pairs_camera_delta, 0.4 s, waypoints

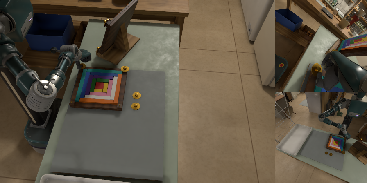R -309 -150 1456, 2 62 78, 26 -76 60, 14, tips 18 27 107, 17 67 108, 6 43 73, -10 40 64, -22 40 57. Base. Camera 1144, -1 -59 -81

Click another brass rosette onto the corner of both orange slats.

position x=+132 y=+60 z=-54 rotation rx=+0.8 ry=+10.0 rz=+13.5 thumb thumb_x=+0 thumb_y=+0 thumb_z=+0 middle middle_x=+0 middle_y=+0 middle_z=+1 ring ring_x=+0 ring_y=+0 ring_z=+1 little little_x=+1 little_y=-1 little_z=+3 | base forward=+0 left=+0 turn_left=+0.0
